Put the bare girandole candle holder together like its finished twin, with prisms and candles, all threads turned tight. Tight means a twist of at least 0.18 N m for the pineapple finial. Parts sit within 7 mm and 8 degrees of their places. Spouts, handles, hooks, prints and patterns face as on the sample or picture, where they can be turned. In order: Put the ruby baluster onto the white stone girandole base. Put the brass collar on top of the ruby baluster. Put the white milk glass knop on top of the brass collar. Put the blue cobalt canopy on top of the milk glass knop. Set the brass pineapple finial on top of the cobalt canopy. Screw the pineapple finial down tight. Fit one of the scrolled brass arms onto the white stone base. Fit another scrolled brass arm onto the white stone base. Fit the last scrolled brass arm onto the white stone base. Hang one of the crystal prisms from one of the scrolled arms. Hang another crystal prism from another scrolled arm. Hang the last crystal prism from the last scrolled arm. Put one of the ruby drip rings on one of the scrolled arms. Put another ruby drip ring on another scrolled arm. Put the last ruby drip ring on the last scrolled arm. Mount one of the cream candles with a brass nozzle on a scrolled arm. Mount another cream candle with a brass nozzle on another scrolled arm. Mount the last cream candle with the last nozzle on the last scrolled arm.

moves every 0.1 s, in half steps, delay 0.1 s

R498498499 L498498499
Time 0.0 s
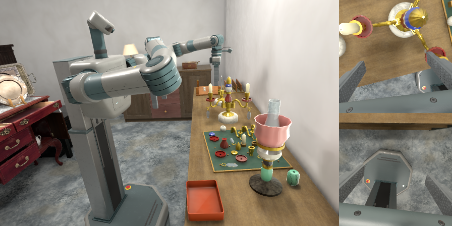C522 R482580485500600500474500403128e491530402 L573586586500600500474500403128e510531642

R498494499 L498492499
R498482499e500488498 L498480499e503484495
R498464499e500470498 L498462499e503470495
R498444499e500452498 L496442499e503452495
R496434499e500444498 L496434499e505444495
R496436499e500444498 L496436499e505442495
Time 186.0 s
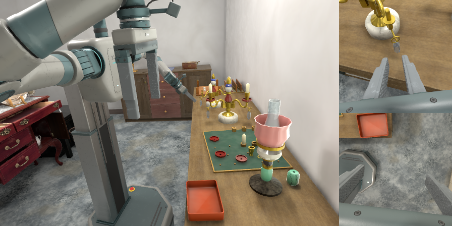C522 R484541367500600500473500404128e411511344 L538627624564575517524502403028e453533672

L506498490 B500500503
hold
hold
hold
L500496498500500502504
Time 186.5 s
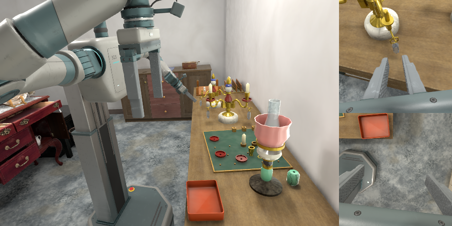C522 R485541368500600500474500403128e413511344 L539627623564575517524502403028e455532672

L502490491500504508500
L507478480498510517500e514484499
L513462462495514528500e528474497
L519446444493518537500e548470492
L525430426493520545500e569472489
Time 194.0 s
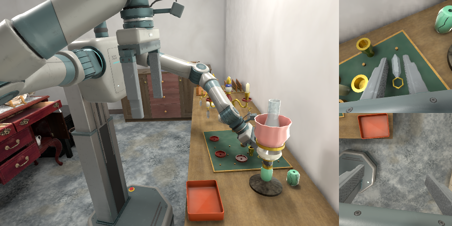C522 R485541368500600500474500403128e413511344 L605644447563572471458500409032e537558539

L497496503500500500468
hold
hold
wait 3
L498472500e506478499
L499444506498500500500e517460510
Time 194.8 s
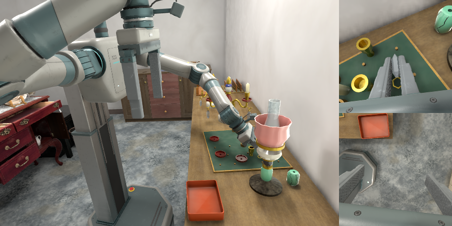C522 R485541367500600500474500403128e413511344 L604644447563573471458500409015e537558539

L502414534495494505500e530440546
L505398571490488511500e538432585
L506394608486480518500e539430616
L507396628482476521500e533432634
L507400638482472521500e522438641
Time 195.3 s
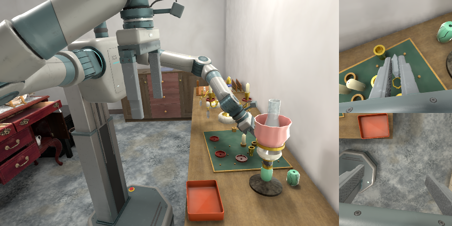C522 R485541367500600500474500403128e413511344 L605630454561574471463495407015e542548550

L506404643483472523500e514438641
L505406645483470523500e504442641
L503406646483470523500e497442637
L501408646483470523500e489446632
L501406646483468523500e481444632
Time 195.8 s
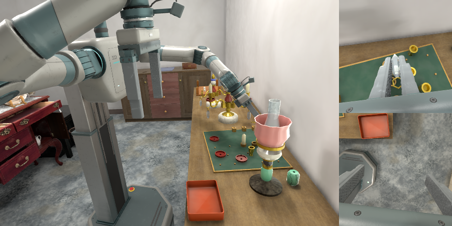C522 R485541367500600500474500403128e413511344 L606612480556579473482480404015e545536577

L499406646483468523500e475448626
L499406646483468523500e469446623
L497406647485468522500
L495406647484468520500
L493406646485466522500
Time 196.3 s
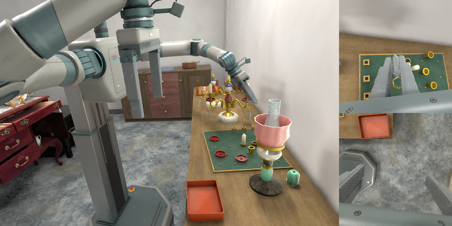C522 R485541368500600500474500403128e413512344 L607595508549583475506468405015e540526602

L493408646485466522500
L491414648487466522500e447460595
L490420651487466522500
L487438658487464522500
L485454662487462524500
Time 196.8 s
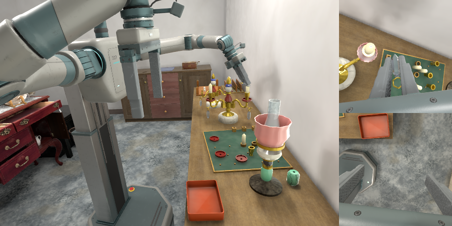C522 R485541368500600500474500403128e413512344 L605578535543587477531462413015e530518623

L484470667487460524500
L482482669487458524500e435496578
L481486672489458523500e435494572
L478490670489458523500
L476490671491456523500
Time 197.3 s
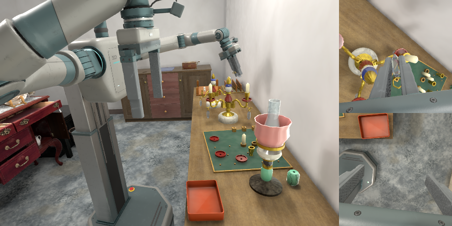C522 R485541368500600500474500403128e413512344 L603572567535591479558462428015e517516640

L474492669491456523500
L472498670491456523500
L470506670493456522500
L468514669493456520500
L467522667495456520500
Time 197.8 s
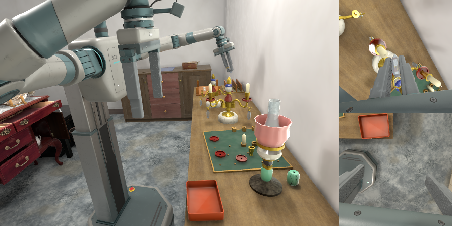C522 R485541368500600500474500403128e413511344 L598571599526595482581468451015e505517651

L465526667495456520500
L463530666497456521500e463504524
L461534666497456521500e470504520
L462538662498458519500e475500514
L460550656498458519500e478506512
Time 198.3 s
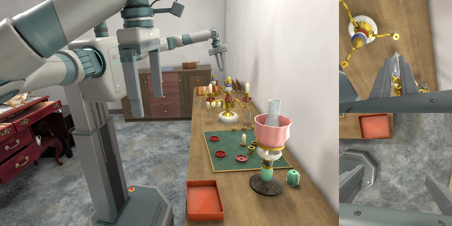C522 R485541368500600500474500403128e413511344 L592576631518597484595479478015e496519657

L461564650500460516500e488512509
L459578644500460516500
L460590640502462516500
L461598633502464516500
L461604627503466514500
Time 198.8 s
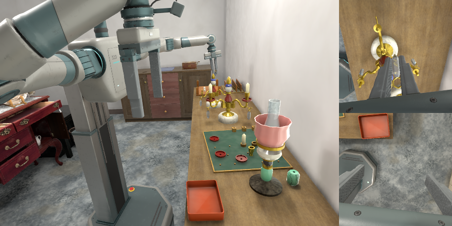C522 R485541368500600500474500403128e413511344 L584589660510599486599491505015e493521659

L463612616503468514500
L465622608503470512500
L467626593504474509500
L472624579504478507500
L478604559503484505500
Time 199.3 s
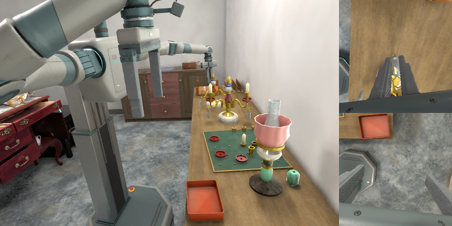C522 R485541368500600500474500403128e413511344 L578611682503599488597500525015e500529654

L485580539503490503500
L491548521
hold
L495506503
hold
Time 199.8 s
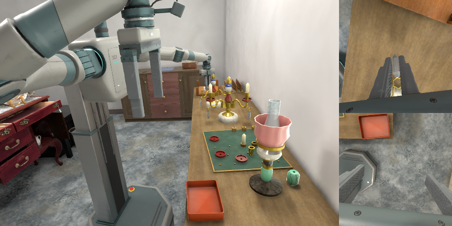C522 R486541368500600500474500403128e413511344 L575627691501599490595502532015e510540645

hold
hold
hold
hold
L499502486
L498508474498498499500
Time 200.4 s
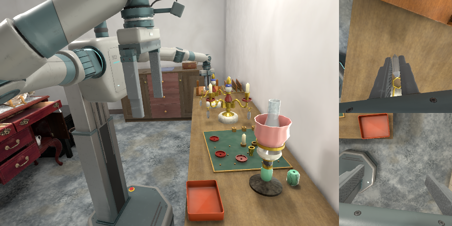C522 R485541368500600500474500403128e413511344 L575627691501599490595502532015e511541644

L496514466
L496516466
L496514468
L497514470
L494512477
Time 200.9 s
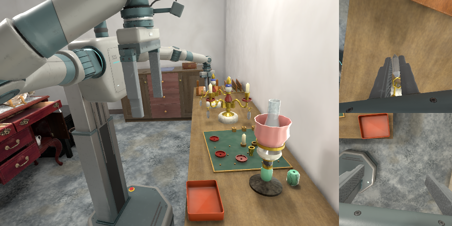C522 R485541368500600500474500403128e413511344 L575630685502599489594502533015e505539650

L494512485
L494508491
hold
hold
hold
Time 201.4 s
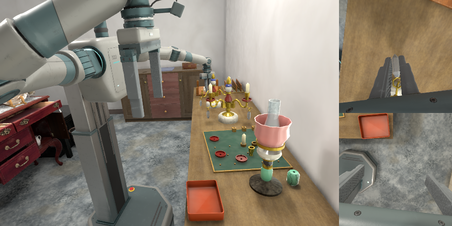C522 R485541368500600500474500403128e413511344 L575632683502599489594502533015e502539651

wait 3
L495496497
Le504492499
hold
L497496497
hold
hold
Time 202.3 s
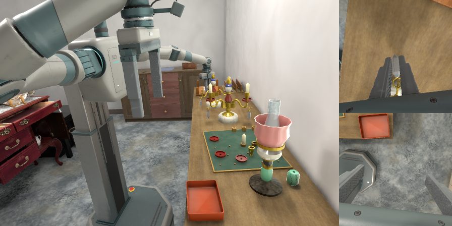C522 R485541368500600500474500403128e413511344 L574632683502599489594502533015e502538652

hold
L498496499500500500513
hold
hold
L498498499
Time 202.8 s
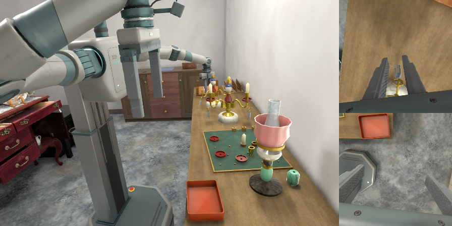C522 R485541368500600500474500403128e413511344 L574632683502599489594502533028e502537652

L498496499
L497474503
L497446505
L497406503
L495378497500502500500
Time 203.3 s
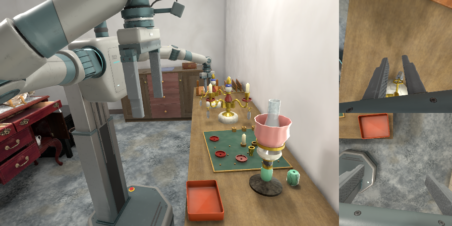C522 R485541368500600500474500403128e413511344 L574630683502599489594502533028e501536653

L492358477500504500500
L490352453500508500500
L488354427502510500500
L487360406501514498539
L484368393501516498500
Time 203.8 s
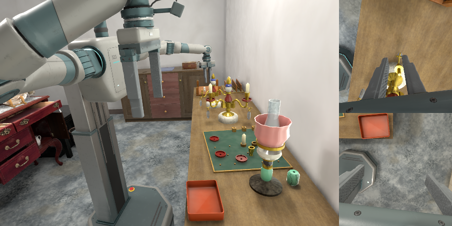C522 R485541368500600500474500403128e413511344 L574605678502599489595502530028e492526659

L483376383501516498500
L483386374502518500500
L483396366502518500500
L481416356500522500500
L480438344500522500500
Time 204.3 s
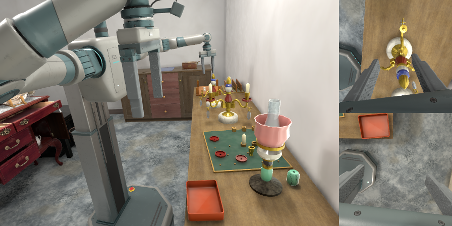C522 R485541368500600500474500403128e413511344 L572584658502600491598500521067e485521663

L478460336500524500500e523488486
L477476333500524500500e533488482
L477484331500524500500e542486477
L478488328500526500500e552488471
L478490328500526500500e561488464
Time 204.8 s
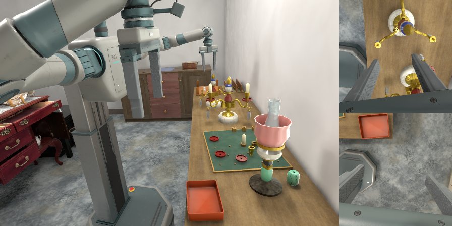C522 R485541368500600500474500403128e413511344 L568573626502600493600498505067e488519661

L478492328500526500500e571488456
L478492328502524500500e578484448
L479490330502524500500
L479490330502524500500
L477490331500524500500
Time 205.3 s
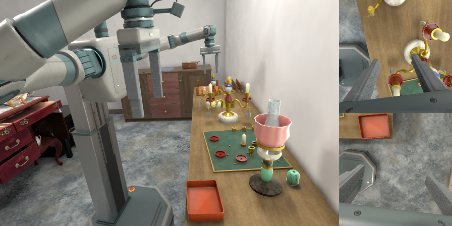C522 R485541368500600500474500403128e413512344 L565572597501600494599498490067e501516653

L477494331500524500500
L477498333500524500500e594482405
L478510335502524500500e594486396
L479524338502524500500e590488389
L480546344502524500500
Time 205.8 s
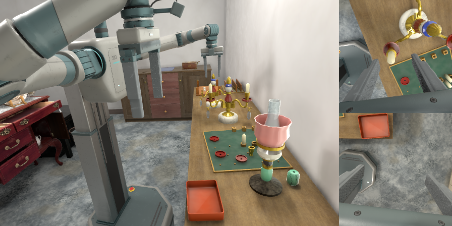C522 R485541368500600500474500403128e413512344 L562571564501600495597498474067e519513637

L479568351500522500500
L481584358500522500500
L482594362500520500500
L481596365500520500500
L481598367500520498500
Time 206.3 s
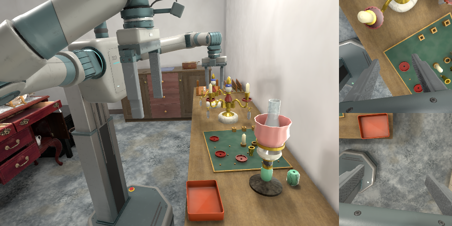C522 R485541368500600500474500403128e413512344 L559581535500600497592499460067e534516616

L481598367500520498500e547548373
L481600367500520498500
L483598366500520500500
L483600366502520500500
L484598368501520498500
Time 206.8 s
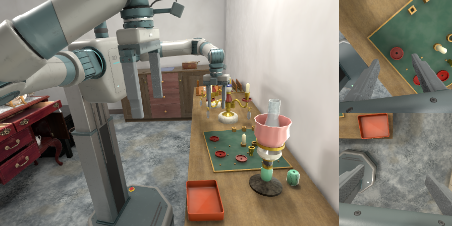C522 R485541367500600500474500403128e413512344 L556603506500600498585499447067e544526591

L483600366500520498500
L484598368500520498500e499562354
L484598368500520500500e489564356
L483594372500518498500e482558354
L485590380500518498500
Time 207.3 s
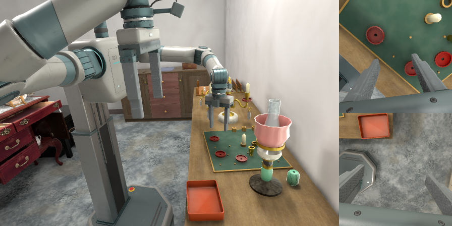C522 R485541367500600500474500403128e413512344 L553622480499600500577500436067e546538564

L487574404500514498500
L491558432500510498500
L495536462
L498518482
L499506494
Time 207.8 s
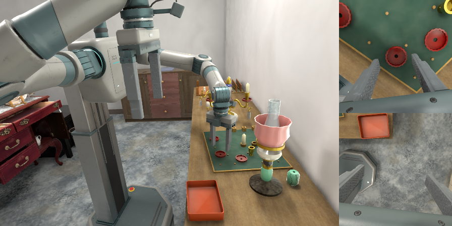C522 R485541367500600500474500403128e413511344 L551636462500600501571501430067e541547544

hold
hold
hold
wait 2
L499498506
hold
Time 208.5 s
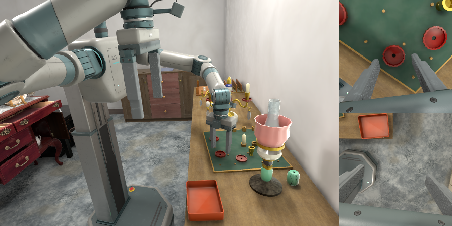C522 R485541367500600500474500403128e413511344 L551637461500600500571500429067e541548543

hold
hold
hold
L499512506500502500500
L500526508
L500538510
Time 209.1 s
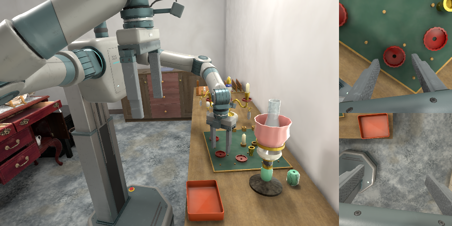C522 R485541367500600500474500403128e413511344 L551638461500600500571500429067e541548543

L499542506
L499536504
L499528502
L499516502
hold
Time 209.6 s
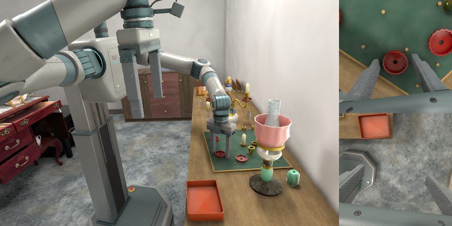C522 R485541367500600500474500403128e413512344 L551645462500600500570500429067e540553543

hold
hold
L499498502498500500460
L499498502498500500460
L499498502500500500460
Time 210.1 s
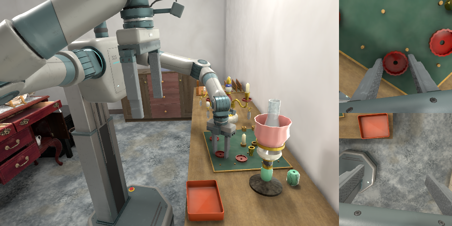C522 R485541367500600500474500403128e413512344 L551646462500600500570500429052e540553543

L499498502500500500490
L499498502500500500490
L499498502500500500490
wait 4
L499472502e505478497
L498446509
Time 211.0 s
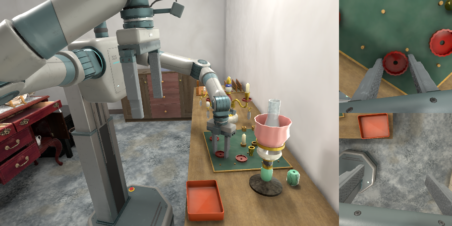C522 R485541367500600500474500403128e413512344 L551646462500600500570500429052e540554543

L499420537
L499410572
L501406603
L503406619
L501408628e518438623
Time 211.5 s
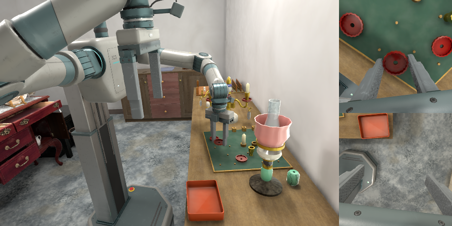C522 R485541367500600500474500403128e413511344 L551632472500600500570499429052e543545553

L501410628
L499408630
L499410628502498500500
L499408630
L501410630
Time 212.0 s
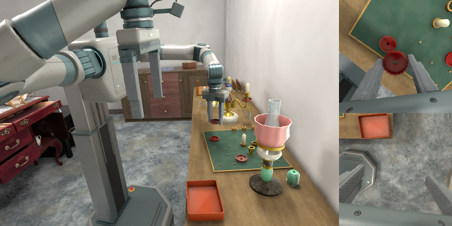C522 R485541367500600500474500403128e413512344 L552616494500600500570499429052e545534578

L501410630e476442619
L501410630
L501408628
L501408628
L501408628
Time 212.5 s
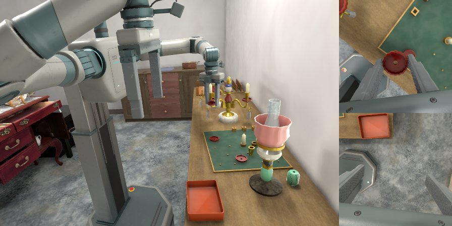C522 R485541368500600500474500403128e413512344 L552597520501600500571499429052e540523602

L499408628
L501408628502500500500e440456606
L501408628e436460600
L499414630e430464600
L500422632502498500500
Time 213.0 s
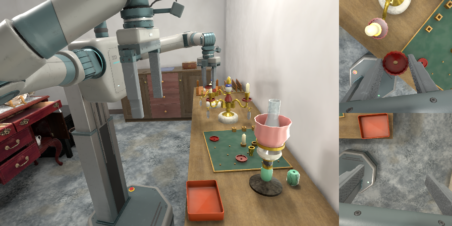C522 R485541368500600500474500403128e413512344 L553582542501600500571499429052e529514624

L500444640
L501468646
L500498650
L500524650
L501544646
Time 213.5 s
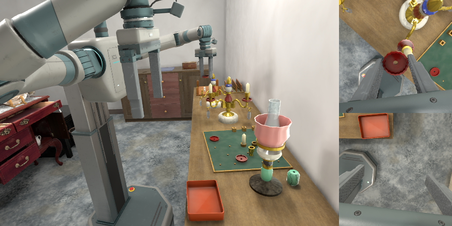C522 R485541368500600500474500403128e413511344 L553572571502600500571499430052e513513643

L503556644
L502562640
L500562642
L500560642503498497500
L500558642
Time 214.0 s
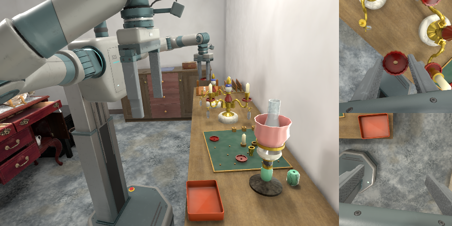C522 R485541368500600500474500403128e413511344 L553583598501600501571499430052e495520658

L499554638
L499550630
L500540609
L500532582
L500518549
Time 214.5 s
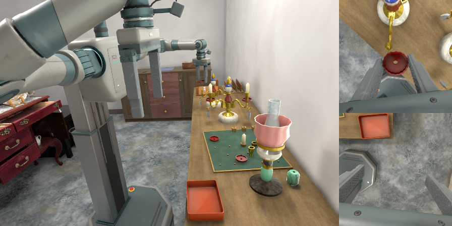C522 R485541368500600500474500403128e413511344 L554593623502600501572499431052e480523665

L498508527
hold
hold
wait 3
L498498499
L497498497
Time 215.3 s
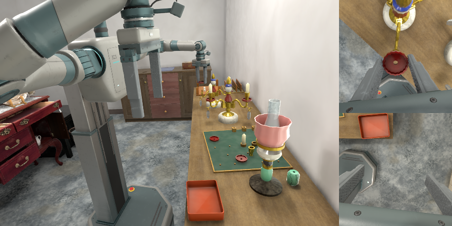C522 R485541368500600500474500403128e413511344 L554595628502600502572500431052e477523667

hold
hold
hold
hold
L496516499
L496532499
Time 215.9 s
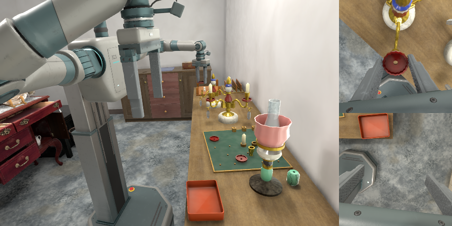C522 R485541368500600500474500403128e413511344 L554595627502600502572500431052e477523667

L496548499500498498500
L498554500
L498550500
L498544500
L498534500
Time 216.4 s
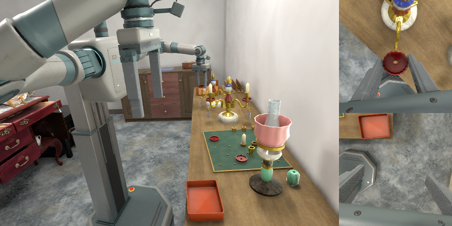C522 R485541368500600500474500403128e413511344 L553604627503600502573499431052e477524666

L500530500
L500528500
L500530500
L498530500
L498526500
